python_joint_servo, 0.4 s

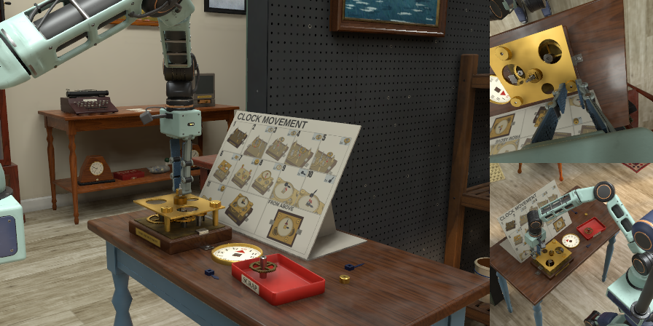R joints 8 57 56 89 -51 61 -123, 526 258 103, 2 2 -100, -7 100 2, 24. Torso joints 330. Base. Camera -32 -847 395, 55 81 -19, 83 -56 1
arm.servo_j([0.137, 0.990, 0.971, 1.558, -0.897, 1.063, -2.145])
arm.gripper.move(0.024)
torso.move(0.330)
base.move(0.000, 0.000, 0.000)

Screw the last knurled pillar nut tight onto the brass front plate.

arm.servo_j([0.081, 0.939, 0.871, 1.555, -0.813, 1.020, -1.716])
arm.gripper.move(0.019)
